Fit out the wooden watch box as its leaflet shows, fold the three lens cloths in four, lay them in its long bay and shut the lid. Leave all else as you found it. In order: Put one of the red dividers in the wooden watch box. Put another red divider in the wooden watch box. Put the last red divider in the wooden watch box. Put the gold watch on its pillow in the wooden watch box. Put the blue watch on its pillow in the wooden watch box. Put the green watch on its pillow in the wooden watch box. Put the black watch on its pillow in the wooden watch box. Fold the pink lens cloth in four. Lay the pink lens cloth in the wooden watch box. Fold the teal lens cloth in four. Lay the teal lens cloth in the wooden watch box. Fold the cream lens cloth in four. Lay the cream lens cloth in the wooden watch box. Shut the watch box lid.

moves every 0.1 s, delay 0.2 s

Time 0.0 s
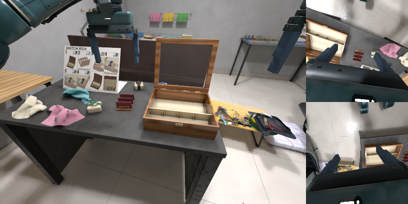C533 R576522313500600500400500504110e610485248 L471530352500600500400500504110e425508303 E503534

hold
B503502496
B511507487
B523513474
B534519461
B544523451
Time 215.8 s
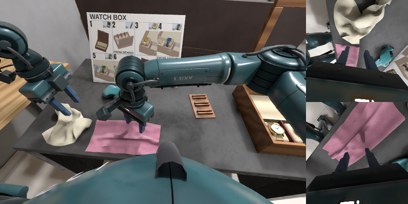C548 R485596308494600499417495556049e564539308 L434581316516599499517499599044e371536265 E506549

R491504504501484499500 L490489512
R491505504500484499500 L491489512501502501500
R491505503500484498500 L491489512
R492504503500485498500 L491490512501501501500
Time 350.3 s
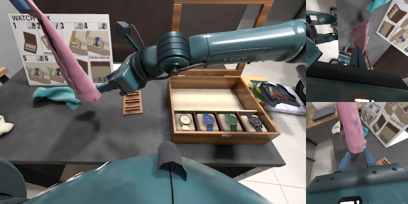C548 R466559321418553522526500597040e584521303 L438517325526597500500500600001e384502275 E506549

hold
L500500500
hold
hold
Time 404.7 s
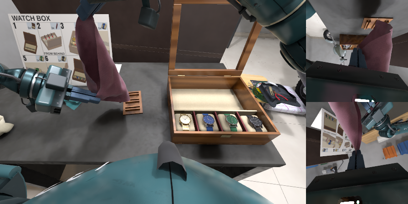C548 R464519329423557527458485411002e572523306 L460569314580557521490478597001e367538246 E506549

R500502498484509500500 L488493502491495501500
R500502499484509500500 L488493503491495501500
R501502499485509499500 L488493503492496501500
R501502499485509499500 L488494503494497502500
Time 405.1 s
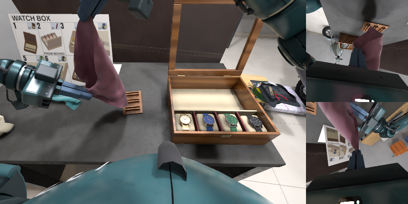C548 R464520329426564522447465423002e569521306 L454566315578560519482492598001e367538245 E506549

R500503499485510499500 L488494502496499503500
R500503499486512498500 L489494503498501504500
R500503499487512498500 L489495503499502504500
R500503499486512498500 L489495503499502504500
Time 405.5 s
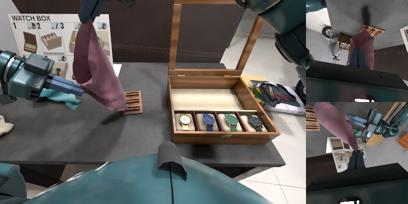C548 R464521328430570517436451441002e567519306 L449563316575564516479500598001e367538245 E506549

R500504499486512498500 L489495503499502504500
R500503499487512498500 L489495504499502504500
R500503499487512498500 L489495504499502504500
R500503498487512498500 L489495503499502505500
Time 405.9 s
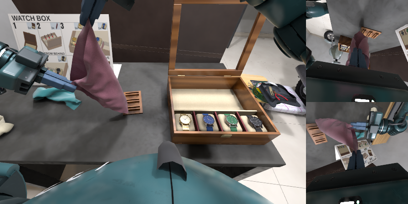C548 R464522328436575515426444464002e564516306 L444561317572569513483500598001e367537247 E506549

R500504498487512498500 L488494503499502505500
R500503499487513498500 L488494503500502504500
R500504499488513497500 L488494503500502504500
R499504499489514497500 L488494503499502505500
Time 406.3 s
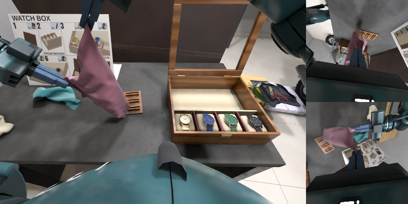C548 R464524327440580511420441490002e561514305 L439558319567573510485500599001e367535249 E506549

R499504499489514497500 L488493503499502506500
R499504499490514497500 L489493503500502506500
R499505499490515497500 L488492503500502505500
R499505499490515497500 L488492503500502505500
